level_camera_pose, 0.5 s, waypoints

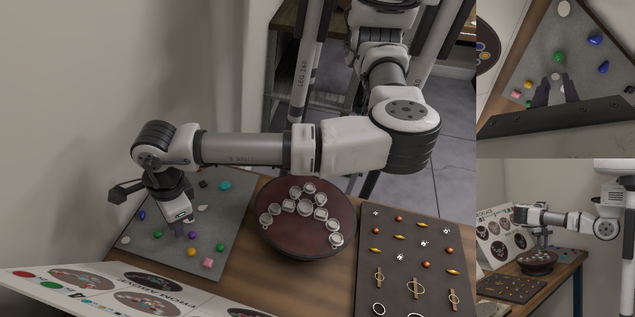R -126 555 357, 0 100 0, -52 0 85, 26. Camera 590, 1 71 71, 100 -1 0
R469639339500600500448500585026

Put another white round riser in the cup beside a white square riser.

R469642339500600500448500585014
